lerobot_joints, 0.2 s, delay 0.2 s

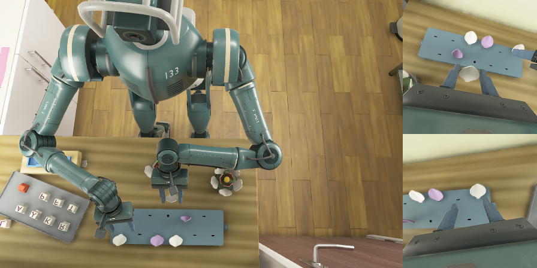R joints 64 31 -65 101 -135 86 52, 558 -108 93, 50 7 -86, 14 -99 0, 58. L joints 70 26 -76 122 -142 102 84, 459 56 124, 61 1 -79, 1 -100 -1, 45. Torso joints 392. Base. Camera 489 152 1087, -26 0 -97, -3 100 0
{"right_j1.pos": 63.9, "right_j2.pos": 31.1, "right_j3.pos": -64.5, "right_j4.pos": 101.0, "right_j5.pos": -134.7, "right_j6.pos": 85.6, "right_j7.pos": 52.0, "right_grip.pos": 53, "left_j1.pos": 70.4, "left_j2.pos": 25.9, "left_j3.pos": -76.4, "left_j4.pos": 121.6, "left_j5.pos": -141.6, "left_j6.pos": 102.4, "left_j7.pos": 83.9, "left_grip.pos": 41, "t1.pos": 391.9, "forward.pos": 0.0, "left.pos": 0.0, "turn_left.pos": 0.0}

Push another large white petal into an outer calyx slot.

{"right_j1.pos": 64.3, "right_j2.pos": 29.2, "right_j3.pos": -64.4, "right_j4.pos": 93.2, "right_j5.pos": -136.8, "right_j6.pos": 84.9, "right_j7.pos": 54.2, "right_grip.pos": 53, "left_j1.pos": 79.5, "left_j2.pos": 15.1, "left_j3.pos": -94.0, "left_j4.pos": 123.8, "left_j5.pos": -140.2, "left_j6.pos": 103.2, "left_j7.pos": 105.2, "left_grip.pos": 35, "t1.pos": 392.1, "forward.pos": -0.1, "left.pos": 0.0, "turn_left.pos": 0.0}
